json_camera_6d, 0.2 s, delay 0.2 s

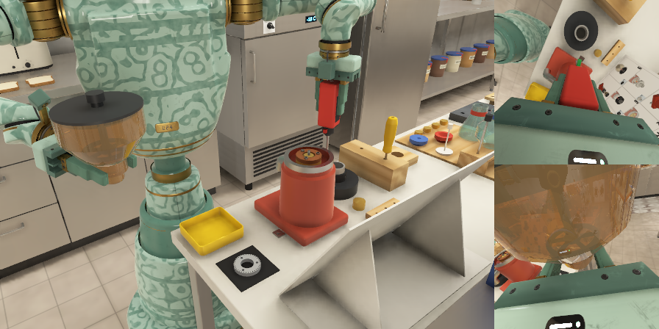R -209 6 610, 87 36 -34, -48 43 -76, 52. L 195 -135 902, 3 88 47, 82 25 -51, 42. Base. Camera 1374, -3 -87 -49
{"right": {"position": [-0.209, 0.006, 0.610], "rotation": [0.128, -0.824, -0.552, -0.483, 0.434, -0.760], "gripper": 0.052}, "left": {"position": [0.195, -0.135, 0.902], "rotation": [0.569, -0.399, 0.719, 0.822, 0.245, -0.514], "gripper": 0.042}, "base": [0.000, 0.000, 0.000]}

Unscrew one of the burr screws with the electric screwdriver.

{"right": {"position": [-0.210, 0.006, 0.609], "rotation": [0.127, -0.824, -0.552, -0.483, 0.435, -0.760], "gripper": 0.041}, "left": {"position": [0.186, -0.211, 0.849], "rotation": [0.571, -0.403, 0.715, 0.821, 0.248, -0.515], "gripper": 0.032}, "base": [0.000, 0.000, 0.000]}
